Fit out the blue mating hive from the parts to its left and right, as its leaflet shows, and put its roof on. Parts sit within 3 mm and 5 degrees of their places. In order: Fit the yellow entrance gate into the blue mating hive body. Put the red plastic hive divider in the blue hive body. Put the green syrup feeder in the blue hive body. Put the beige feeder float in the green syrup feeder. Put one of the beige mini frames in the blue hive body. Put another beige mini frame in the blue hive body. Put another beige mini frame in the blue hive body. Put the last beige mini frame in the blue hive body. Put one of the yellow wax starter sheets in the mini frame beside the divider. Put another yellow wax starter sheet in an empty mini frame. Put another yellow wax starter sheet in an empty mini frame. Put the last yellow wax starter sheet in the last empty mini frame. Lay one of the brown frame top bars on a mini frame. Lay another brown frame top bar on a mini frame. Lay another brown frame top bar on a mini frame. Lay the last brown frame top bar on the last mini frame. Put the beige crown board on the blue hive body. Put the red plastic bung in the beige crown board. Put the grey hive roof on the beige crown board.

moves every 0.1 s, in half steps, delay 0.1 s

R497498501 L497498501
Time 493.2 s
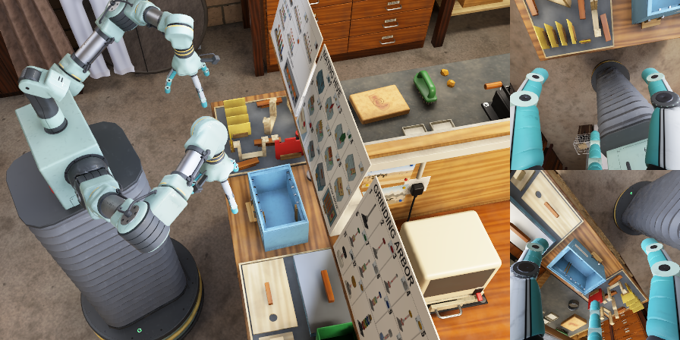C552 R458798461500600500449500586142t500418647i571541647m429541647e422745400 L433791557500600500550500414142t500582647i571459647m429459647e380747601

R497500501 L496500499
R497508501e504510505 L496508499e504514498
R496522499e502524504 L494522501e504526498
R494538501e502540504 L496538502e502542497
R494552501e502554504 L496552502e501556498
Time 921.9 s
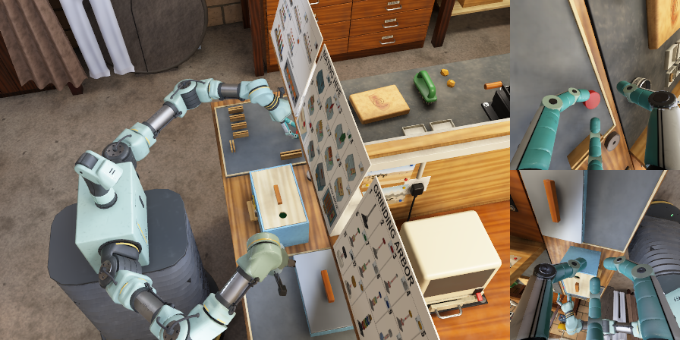C552 R494828416508593536402501520031t500477646i520512646m480512647e438803357 L519872583559581500577444532057t500545646i515491646m460477647e417838599

hold
hold
L497498501
hold
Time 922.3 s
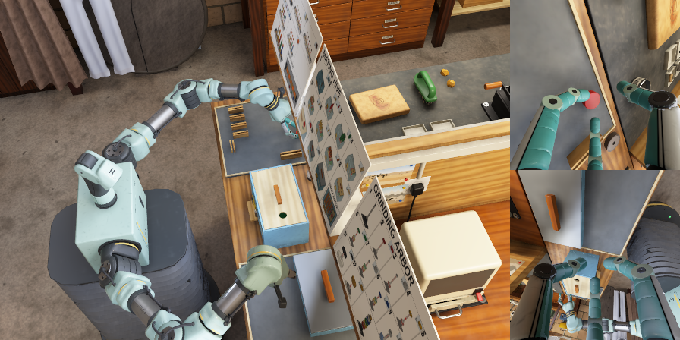C552 R494827410508593536402500520031t500477646i520512646m480512647e436804354 L519872583559581500576444532057t500545646i515491646m460477647e417838599

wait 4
R498496503 L497498501
L496498502
hold
hold
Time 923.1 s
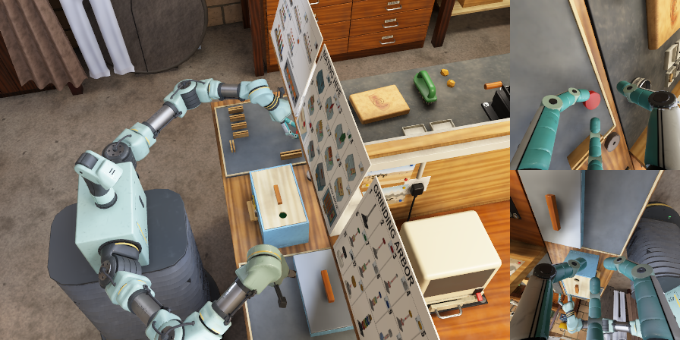C552 R494827410508593536402500520031t500477646i520512646m480512647e436803355 L519872583559581500576444532057t500545646i515491646m460477647e417838599

hold
R497498501 L502504501
L506510502
L511516502
L513520502
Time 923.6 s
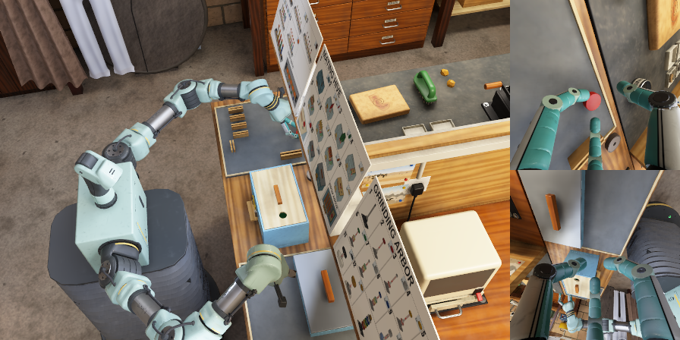C552 R494827410508593536402500520031t500477646i520512646m480512647e436803355 L520873584559581500576444532057t500545646i515491646m460477647e417839599

L513520502
L512516500
L507510500
hold
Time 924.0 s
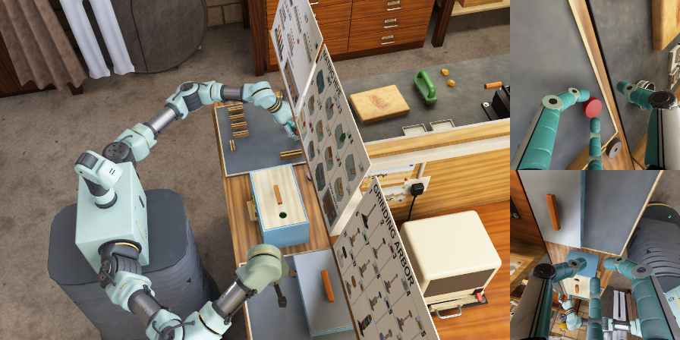C552 R494827410508593536402500520031t500477646i520512646m480512647e436803355 L522876584559581500577444532057t500545646i515491646m460477647e419840597

hold
hold
Li495503500m508504500
hold
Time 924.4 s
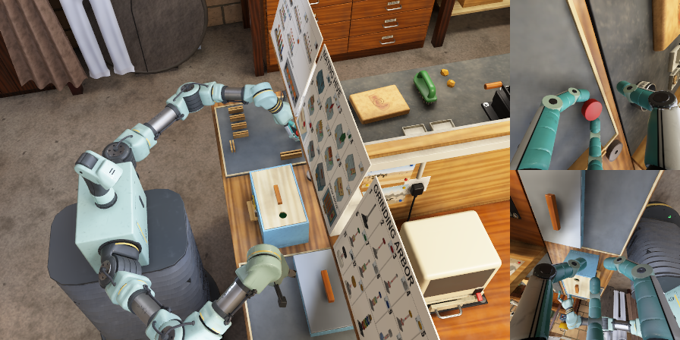C552 R494827410508593536402500520031t500477646i520512646m480512647e436803355 L523877584559581500576444532057t500545646i515491646m460477647e419841597

hold
hold
Li498501500m503502500
Li496502500m504502499
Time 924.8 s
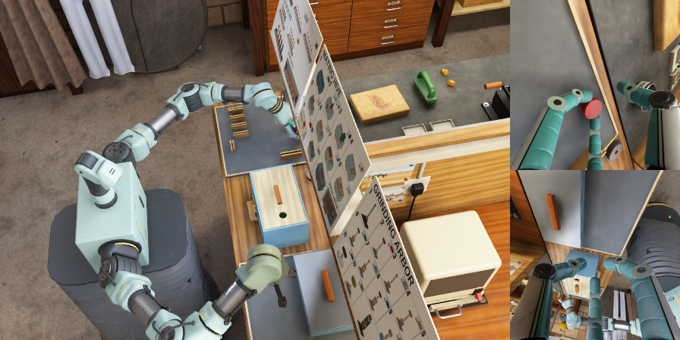C552 R494827410508593536402500520031t500477646i520512646m480512647e436803355 L523877584559581500576444532049t500545646i512494647m466480647e419841597

Li495502499m505503499
Li494502499m505503499
Li493501498m505503499
Li493499497m506503499
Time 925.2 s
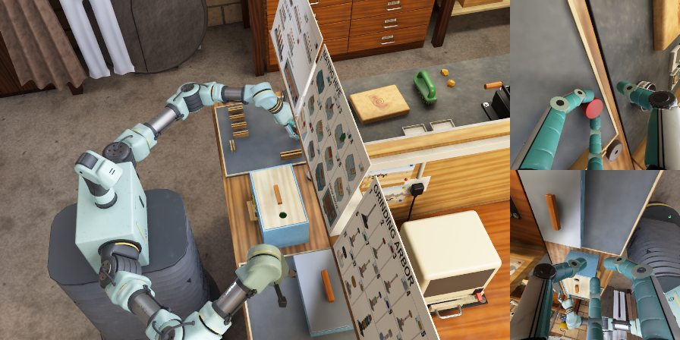C552 R494827410508593536402500520031t500477646i520512646m480512647e436803355 L523877584559581500577444532047t500545646i510496647m467482647e419841597

hold
hold
L496482495
L493466488
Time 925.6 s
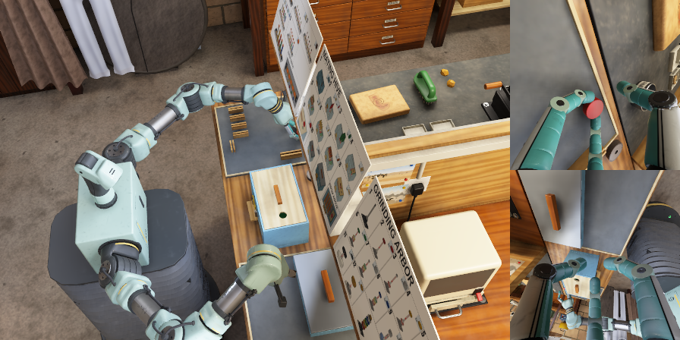C552 R494827410508593536402500520031t500477646i520512646m480512647e436803355 L523877584559581500577444532046t500545646i509496646m466482647e419841597

L484444466
L473428442500502500500
L462420416500508500500
L454416398500516500500
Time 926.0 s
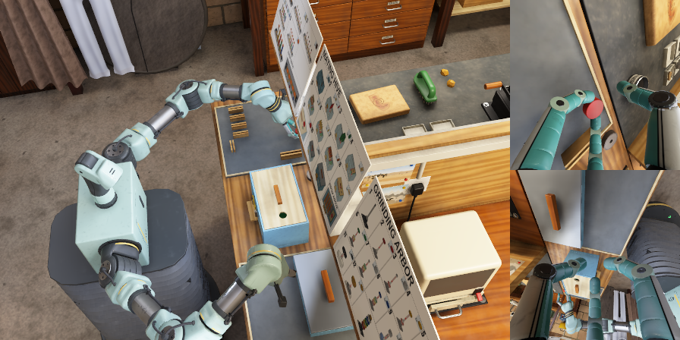C552 R494827410508593536402500520031t500477646i520512646m480512647e436803355 L521869579559581500577444532046t500545646i509496646m466482647e419838597

L449420388500522500500
L447422384500528500500
L446424381499532502500
L447426380499536502500
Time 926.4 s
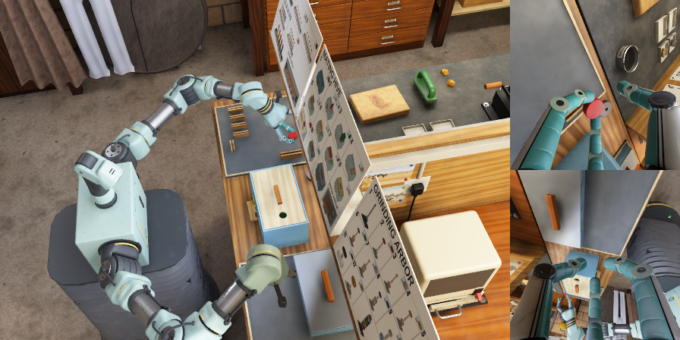C552 R494827410508593536402500520031t500477646i520512646m480512647e436803355 L513857562559581494579444523046t500545646i509496646m466482647e419831597

L446428377499540502500
L448430375500542500500
L451434373500544500500
L455438371500544500500
